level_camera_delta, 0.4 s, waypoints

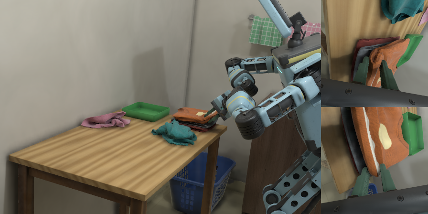R 341 585 2168, -71 70 12, -65 -70 29, 24. L 287 586 2047, -58 70 43, -64 -71 28, 24. Base. Camera 1461, 2 26 97, 100 -8 0

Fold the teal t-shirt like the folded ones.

R528475488496500492504 L527475487496500491504 B500500500
